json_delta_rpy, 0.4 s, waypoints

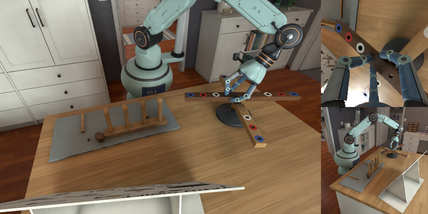R 449 185 124, -15 -50 -86, 27 81 -52, 25, tips 0 -14 141, 22 9 145, -22 9 145. Base. Camera 896 -249 515, -74 25 -63, 32 95 0

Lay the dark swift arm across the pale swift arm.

{"arm": {"position": {"x": -13.6, "y": 4.0, "z": -17.0}, "rotation": {"roll": 0.1, "pitch": 0.1, "yaw": 0.0}, "grip": 0.08, "thumb": {"thumb_x": 0.0, "thumb_y": 1.9, "thumb_z": -0.7}, "index": {"index_x": -22.0, "index_y": -5.3, "index_z": -10.1}, "middle": {"middle_x": 21.9, "middle_y": -4.2, "middle_z": -10.0}}, "base": {"forward": -0.1, "left": -0.3, "turn_left": 0.0}}
